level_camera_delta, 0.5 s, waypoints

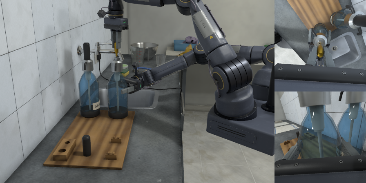R -102 435 1301, -69 3 -72, -72 0 69, 95. L -94 232 1309, 0 100 1, -73 0 69, 17. Base. Camera 587, 0 33 95, 100 0 0

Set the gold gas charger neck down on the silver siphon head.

R501506500501500500485 L500516500500500499494 B500500500
